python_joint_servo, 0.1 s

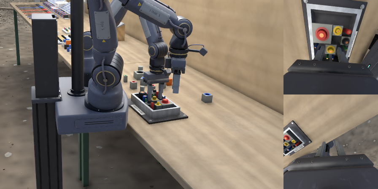R joints 17 -9 4 122 -21 63 13, 290 -323 1083, 0 0 -100, -30 -95 0, 33. L joints -31 43 2 120 -35 33 -16, 331 23 914, 0 0 -100, -99 -17 0, 43. Torso joints 575. Base. Camera -196 -1515 1534, 27 90 -35, 96 -27 5
right.servo_j([0.305, -0.158, 0.073, 2.134, -0.367, 1.107, 0.227])
right.gripper.move(0.033)
left.servo_j([-0.540, 0.746, 0.028, 2.103, -0.609, 0.572, -0.280])
left.gripper.move(0.043)
torso.move(0.575)
base.move(0.000, 0.000, 0.000)

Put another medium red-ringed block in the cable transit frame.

left.servo_j([-0.524, 0.687, 0.055, 2.108, -0.582, 0.628, -0.311])
left.gripper.move(0.047)
